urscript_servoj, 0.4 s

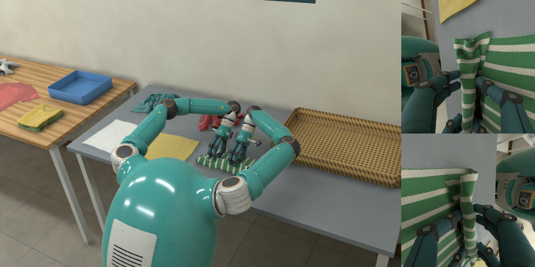R joints 114 43 -74 73 131 -108 -112, 446 -58 35, -69 10 -71, -71 7 70, 18, tips 0 -18 146, 12 15 146, -12 19 147. L joints 128 35 -98 64 -39 107 48, 451 45 34, -70 8 -71, 71 -8 -70, 26, tips 0 22 146, 12 -21 146, -12 -20 146. Torso joints 333. Base. Camera -777 -715 1153, 69 46 -56, 50 -86 -10
servoj([1.9891, 0.7566, -1.2994, 1.2784, 2.2827, -1.8781, -1.9606]) # right
rq_move(219) # right
set_thumb([0.000, -0.018, 0.146]) # right
set_index([0.012, 0.015, 0.146]) # right
set_middle([-0.012, 0.019, 0.147]) # right
servoj([2.2310, 0.6098, -1.7078, 1.1250, -0.6882, 1.8745, 0.8398]) # left
rq_move(203) # left
set_thumb([0.000, 0.022, 0.146]) # left
set_index([0.012, -0.021, 0.146]) # left
set_middle([-0.012, -0.020, 0.146]) # left
set_torso([0.333])
set_base([0.000, 0.000, 0.0000])

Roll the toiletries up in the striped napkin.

servoj([1.9882, 0.7430, -1.3000, 1.2449, 2.2817, -1.8941, -1.9741]) # right
rq_move(249) # right
set_thumb([0.000, -0.014, 0.145]) # right
set_index([0.012, 0.014, 0.146]) # right
set_middle([-0.012, 0.016, 0.146]) # right
servoj([2.2287, 0.6028, -1.7084, 1.1070, -0.6926, 1.8808, 0.8314]) # left
set_middle([-0.012, -0.021, 0.146]) # left
